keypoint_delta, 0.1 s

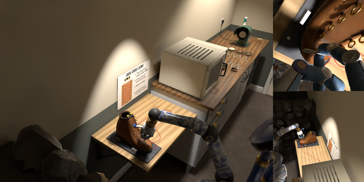R 104 1107 1151, -17 96 22, 49 -11 86, 14, tips 0 28 99, 14 0 147, -3 3 144. Base. Camera 2038, 3 54 84, 100 -5 0

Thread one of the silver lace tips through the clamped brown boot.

R500501498498498505495499496t500500500i491498496m509500496 B500500500
